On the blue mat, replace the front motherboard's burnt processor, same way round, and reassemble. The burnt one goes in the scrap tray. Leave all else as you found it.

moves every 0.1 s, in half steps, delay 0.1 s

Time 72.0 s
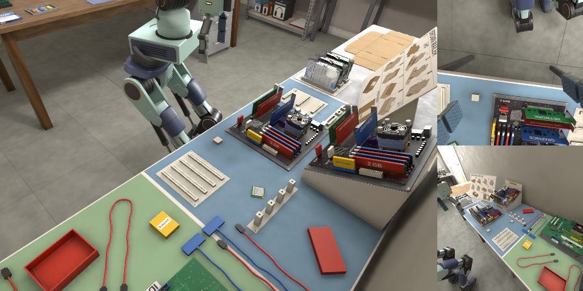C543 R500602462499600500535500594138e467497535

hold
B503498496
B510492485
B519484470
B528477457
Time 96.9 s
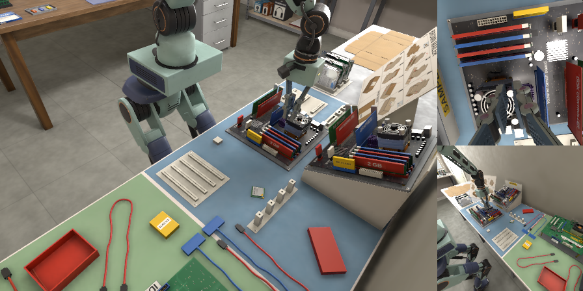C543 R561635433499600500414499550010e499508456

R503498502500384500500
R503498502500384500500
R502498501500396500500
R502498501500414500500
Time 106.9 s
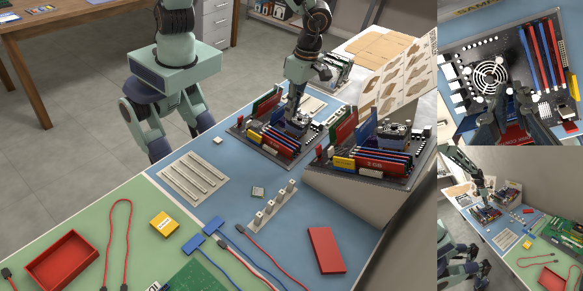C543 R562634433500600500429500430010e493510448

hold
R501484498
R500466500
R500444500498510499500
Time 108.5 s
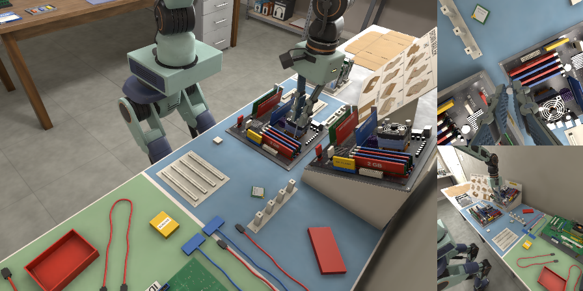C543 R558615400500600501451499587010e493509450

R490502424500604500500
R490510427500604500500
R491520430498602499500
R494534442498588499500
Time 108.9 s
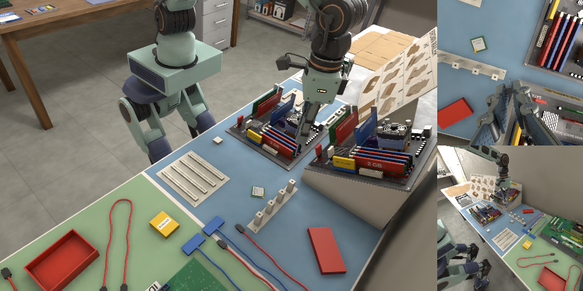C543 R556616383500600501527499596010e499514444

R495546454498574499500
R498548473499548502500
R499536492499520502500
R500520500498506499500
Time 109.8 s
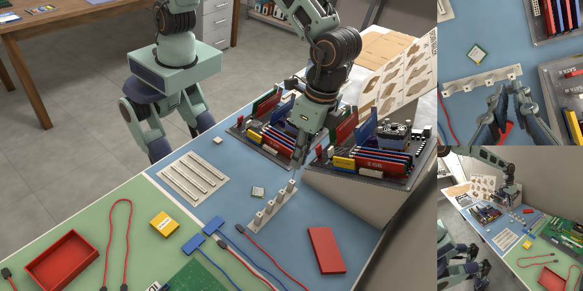C543 R555627375500600500569500573010e504521438

R504508505
R502512504
R500512500
R500512500
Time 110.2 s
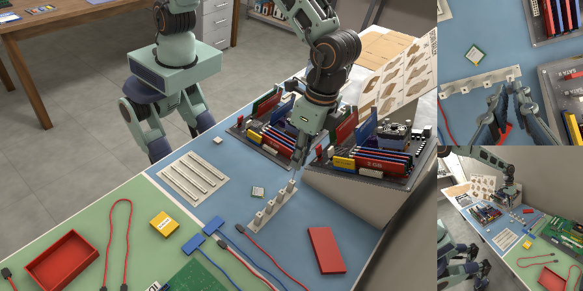C543 R555629376500600500569500573010e505521438

R500510500
hold
R500502500
hold
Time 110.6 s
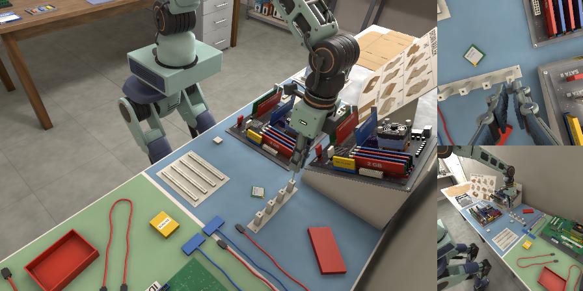C543 R555631376500600500569500573010e505522438

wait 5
R500508500
R500516500
R500518500
R500516500
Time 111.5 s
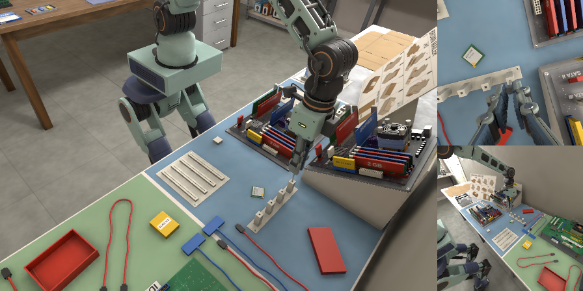C543 R555633376500600500569500573010e506523437

R500516500
R500518500
R500520500
R500522500
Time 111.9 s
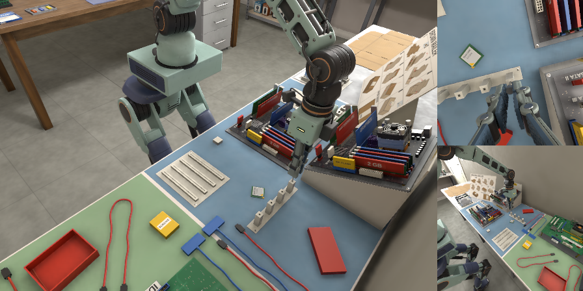C543 R555636376500600500569500573010e506524436

R499522502
R499520502
R499512502
hold
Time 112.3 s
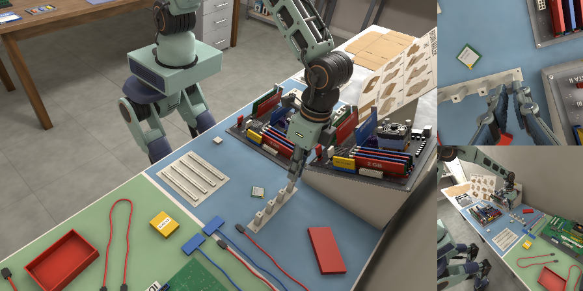C543 R555639376500600500569500573010e507525435

hold
hold
R498502503500500500510
R498496503500502500508
R499480502500514500500
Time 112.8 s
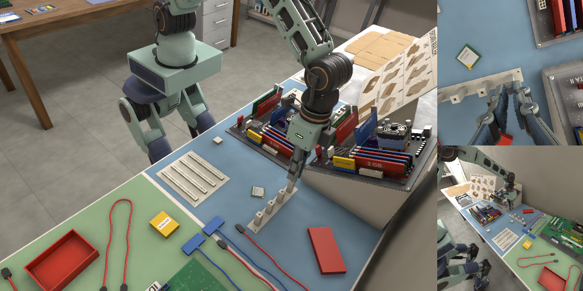C543 R555640376500600500569500573012e507525435

R503460502500532500500
R505442516500558500500
R506436538503580500500
R514450564501590498500
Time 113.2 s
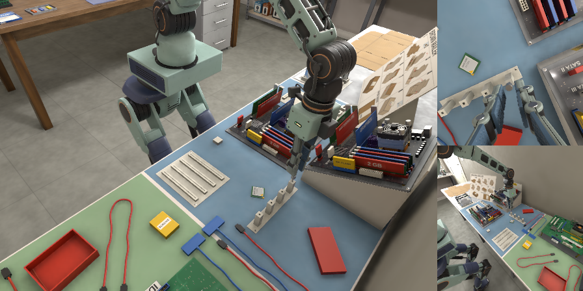C543 R556632378500600500585500553018e507521440

R519470583500598500500
R521486591502598501500
R520494596503600500500
R520500596502600501500
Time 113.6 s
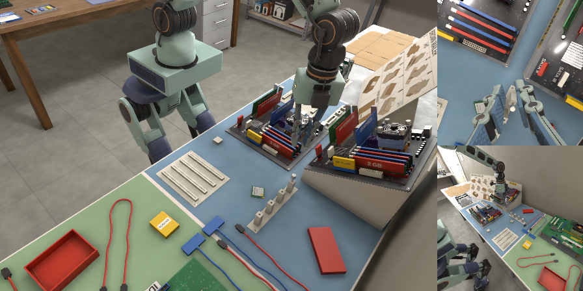C543 R559624394500600500599500485018e509513454

R521502597502600501500
R523502595503600500500
R521500594503600500500
R520500596502600501500
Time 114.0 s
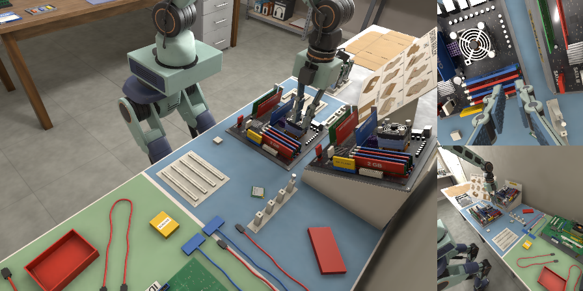C543 R564624415500600500562500421018e510509468

R519502593502598501500
R518510585501596498500
R515520569503588500500
R509528544502568501500
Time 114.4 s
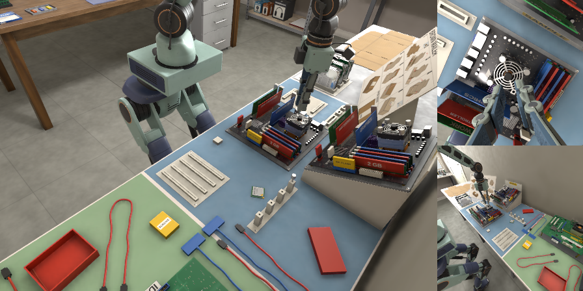C543 R568625435500600500492500400018e509506480

R504528518502542501500
R502518504500522500500
hold
R500500500
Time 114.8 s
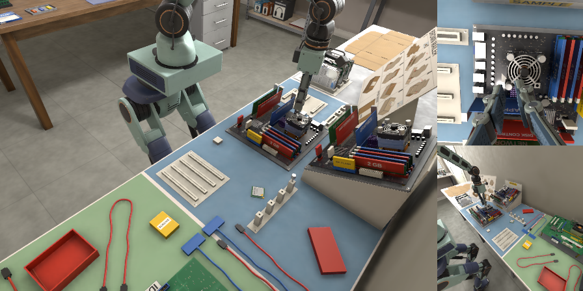C543 R570630441500600500457500410018e513507483

hold
R500502500
R502512501
R502524501
R502526501e509508489
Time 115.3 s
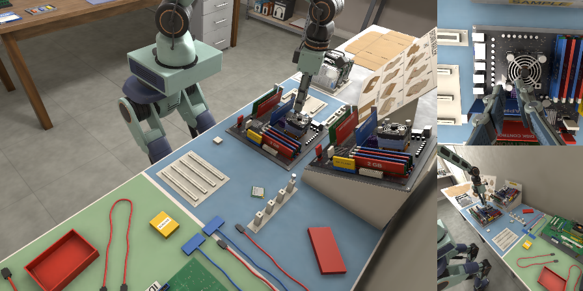C543 R570631441500600500457500410018e513508483

R499520502e506506489
R498510499
hold
hold
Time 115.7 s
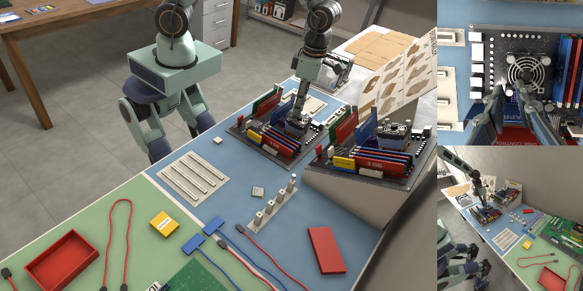C543 R570636441500600500457500410018e515509482

hold
R500500500500486500482
R500500500500464500500
R500500500500430500500
R498498499500400500500
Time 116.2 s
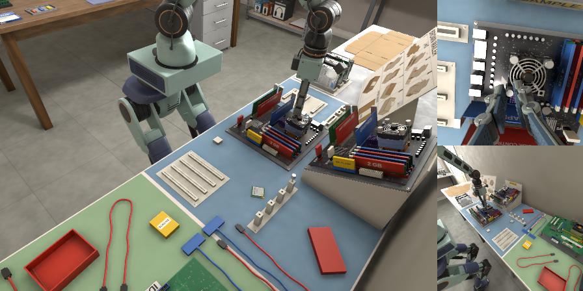C543 R570636441500600500464500407014e515509481

R498498499500386500500
R498498499498384499500
R500498497498382499500
R500498497499382502500
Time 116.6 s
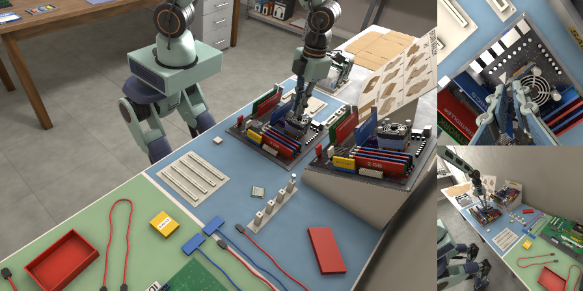C543 R570636442500600500548500412010e512508476

R500498497497384500500
R500498497498384499500
R501498496498382499500
R501498496498382499500
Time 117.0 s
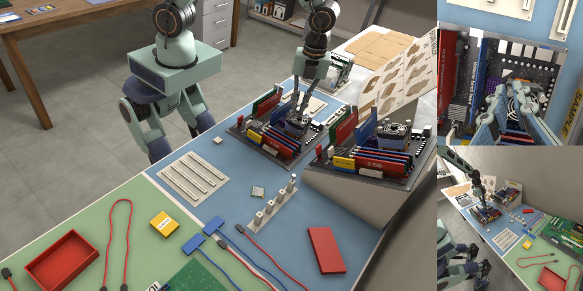C543 R570636442500600500598500482010e510508471

R501498496498382499500
R501498496498382499500
R501498496498384499500
R504498495498384499500
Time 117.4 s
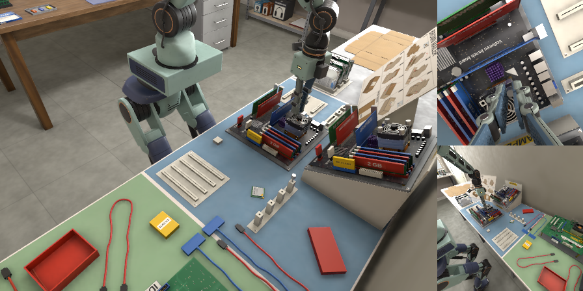C543 R569636442500600500575500566010e507508466

R502498497498382499500
R502498497498380499500e486504469
R502498497498382499500
R502498497498382499500
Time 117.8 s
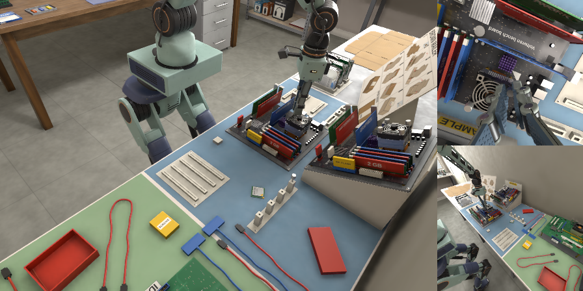C543 R569636442499600500497500600010e505509461

R504498498498382499500
R504498498498380499500
R503498500498380499500
R501498498498380499500
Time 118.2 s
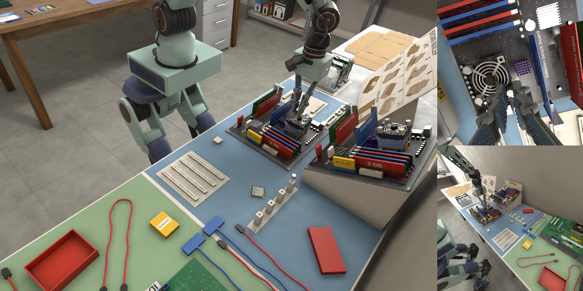C543 R570636442499600500420499560010e502510454

R501498498498384499500
R501498498500384500500
R501498498500384500500
R501498498500386500500e482518458
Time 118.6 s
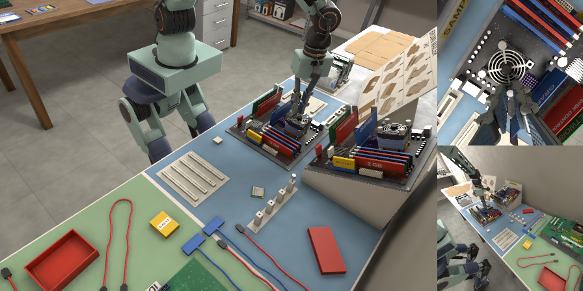C543 R570636442500600500403500475010e500513447

R501498498500396500500
R498498499500412500500
R500498497498448499500
hold
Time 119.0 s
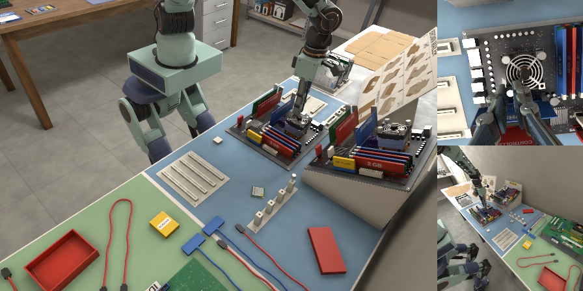C543 R570636442500600500449500414010e497517439

hold
R500498497500516500510
R500498497500536500508
R498500499500572500500
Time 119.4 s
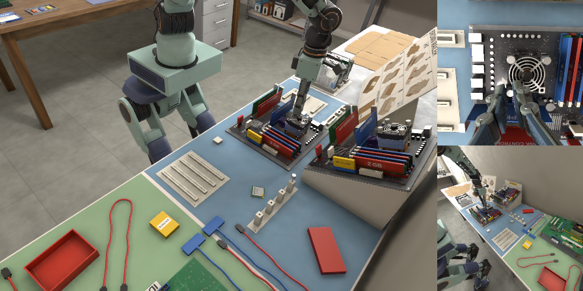C543 R570636442500600500453501412013e496517439

R499502502500602500500
R500500503500614500500
R499500502500616500500
R500500500500618500500
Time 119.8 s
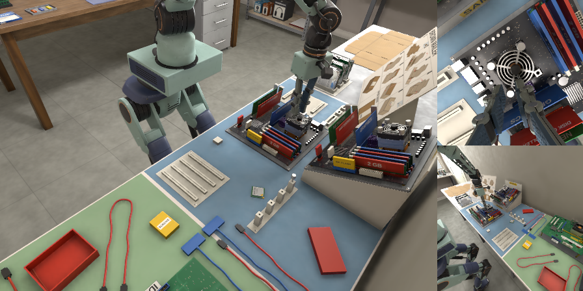C543 R570636442500600500408500462018e499513446

R500500500500620500500
R500498500500618500500
R500498500500618500500
R500500500500616500500
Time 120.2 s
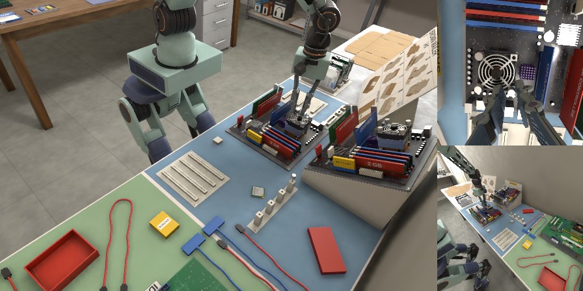C543 R570636442500600500413500549018e502510454

R500500500501616498500
R500500500501618498500
R500500500500618500500
R500500500500616500500
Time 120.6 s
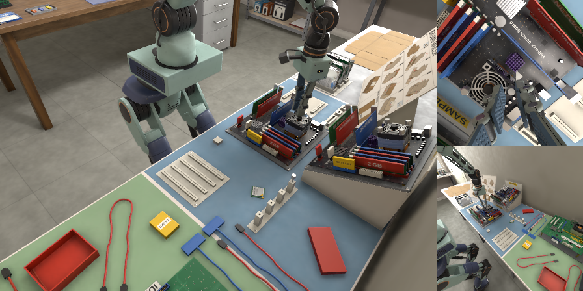C543 R570636442500600500472500596018e504509460

R499500502500616500500
R499500502500618500500
R500500500501618498500
R500500500501618498500
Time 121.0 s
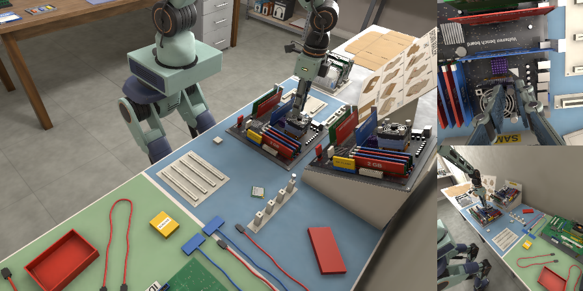C543 R570636442500600500566500576018e507508466

R500500500502618501500
R502500501502618501500
R500500500500618500500
R500500500500618500500
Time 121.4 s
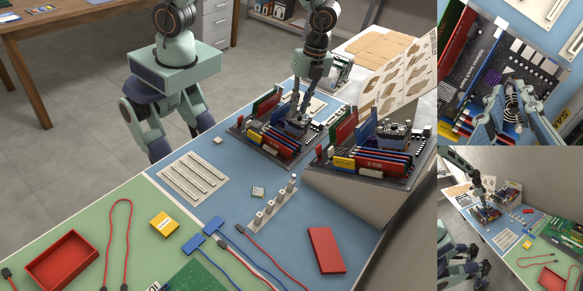C543 R570636442500600500600500497018e510508471

R500500500501618498500
R500502500501620498500
R500500500500616500500
R500500500502616501500
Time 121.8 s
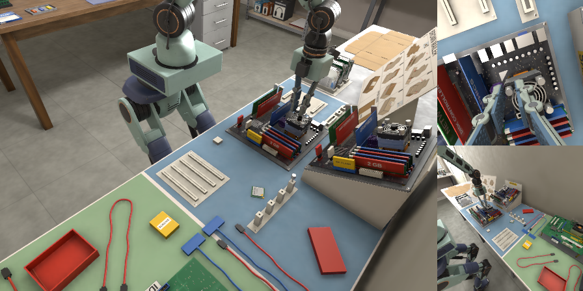C543 R570636441500600500568500427018e512508476

R500500500502614501500
R500500500500604500500
R499500502500588500482
R499500502500538500500
